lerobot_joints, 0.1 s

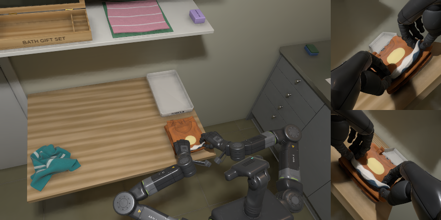R joints 123 36 -89 130 -134 77 -98, 534 -30 63, 36 12 -93, 88 29 38, 4, tips 16 41 122, 21 59 125, 4 61 125, -13 56 121, -28 58 109. L joints 104 47 -68 133 46 -79 64, 536 90 62, 35 -13 -93, -87 32 -37, 2, tips 16 -43 121, 21 -59 124, 4 -61 124, -12 -58 121, -28 -59 109. Torso joints 85. Base. Camera -48 537 1244, 56 -30 -77, -36 -93 9
{"right_j1.pos": 123.1, "right_j2.pos": 36.2, "right_j3.pos": -89.2, "right_j4.pos": 129.6, "right_j5.pos": -134.4, "right_j6.pos": 77.3, "right_j7.pos": -97.6, "right_grip.pos": 5, "right_thumb_x.pos": 16.0, "right_thumb_y.pos": 40.7, "right_thumb_z.pos": 122.3, "right_index_x.pos": 20.6, "right_index_y.pos": 59.4, "right_index_z.pos": 125.1, "right_middle_x.pos": 4.4, "right_middle_y.pos": 60.9, "right_middle_z.pos": 125.0, "right_ring_x.pos": -12.6, "right_ring_y.pos": 56.1, "right_ring_z.pos": 121.4, "right_little_x.pos": -27.8, "right_little_y.pos": 58.1, "right_little_z.pos": 109.4, "left_j1.pos": 103.8, "left_j2.pos": 47.0, "left_j3.pos": -67.7, "left_j4.pos": 132.8, "left_j5.pos": 46.4, "left_j6.pos": -79.0, "left_j7.pos": 63.5, "left_grip.pos": 2, "left_thumb_x.pos": 16.2, "left_thumb_y.pos": -43.1, "left_thumb_z.pos": 120.9, "left_index_x.pos": 20.9, "left_index_y.pos": -59.3, "left_index_z.pos": 124.1, "left_middle_x.pos": 3.8, "left_middle_y.pos": -60.7, "left_middle_z.pos": 124.3, "left_ring_x.pos": -12.4, "left_ring_y.pos": -57.8, "left_ring_z.pos": 121.3, "left_little_x.pos": -28.0, "left_little_y.pos": -59.2, "left_little_z.pos": 109.5, "t1.pos": 85.3, "forward.pos": 0.0, "left.pos": 0.0, "turn_left.pos": 0.0}

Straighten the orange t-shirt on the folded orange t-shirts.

{"right_j1.pos": 123.2, "right_j2.pos": 36.2, "right_j3.pos": -89.2, "right_j4.pos": 129.6, "right_j5.pos": -134.2, "right_j6.pos": 77.4, "right_j7.pos": -97.6, "right_grip.pos": 0, "right_thumb_x.pos": 16.9, "right_thumb_y.pos": 51.7, "right_thumb_z.pos": 118.2, "right_index_x.pos": 20.6, "right_index_y.pos": 51.4, "right_index_z.pos": 122.1, "right_middle_x.pos": 4.3, "right_middle_y.pos": 56.5, "right_middle_z.pos": 123.6, "right_ring_x.pos": -12.6, "right_ring_y.pos": 55.7, "right_ring_z.pos": 121.4, "right_little_x.pos": -27.8, "right_little_y.pos": 57.3, "right_little_z.pos": 109.4, "left_j1.pos": 103.9, "left_j2.pos": 47.0, "left_j3.pos": -67.7, "left_j4.pos": 132.8, "left_j5.pos": 46.6, "left_j6.pos": -79.1, "left_j7.pos": 63.5, "left_grip.pos": 0, "left_thumb_x.pos": 16.9, "left_thumb_y.pos": -49.0, "left_thumb_z.pos": 118.7, "left_index_x.pos": 20.5, "left_index_y.pos": -54.2, "left_index_z.pos": 122.4, "left_middle_x.pos": 3.8, "left_middle_y.pos": -57.9, "left_middle_z.pos": 123.3, "left_ring_x.pos": -12.4, "left_ring_y.pos": -57.4, "left_ring_z.pos": 121.1, "left_little_x.pos": -27.9, "left_little_y.pos": -59.8, "left_little_z.pos": 109.5, "t1.pos": 85.2, "forward.pos": 0.1, "left.pos": 0.0, "turn_left.pos": 0.0}
